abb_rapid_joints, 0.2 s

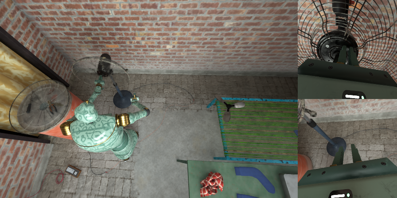R joints 29 43 -66 78 -3 -34 -91, 521 -307 732, 74 3 -67, 5 -100 1, 24. L joints 48 3 -44 52 -67 -25 104, 736 59 998, 98 -19 1, 18 98 10, 9. Torso joints 378. Base. Camera -274 -460 2359, 40 -2 -91, -14 -99 -4
T_ROB_R: MoveAbsJ [29.5,43.1,-65.6,78.0,-3.4,-33.9,-91.1], vmax, fine, tool0;
T_ROB_R: g_MoveTo 23.9;
T_ROB_L: MoveAbsJ [48.2,2.5,-44.2,52.1,-66.8,-24.8,104.1], vmax, fine, tool0;
T_ROB_L: g_MoveTo 8.8;
Set_torso [378.4];
Set_base [0.0,0.0,0.0];

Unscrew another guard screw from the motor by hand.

T_ROB_R: MoveAbsJ [29.5,43.1,-65.6,78.1,-3.3,-34.0,-91.1], vmax, fine, tool0;
T_ROB_L: MoveAbsJ [50.4,4.6,-51.1,52.3,-61.2,-29.0,84.0], vmax, fine, tool0;
T_ROB_L: g_MoveTo 23.8;
Set_base [-0.1,-0.2,0.0];
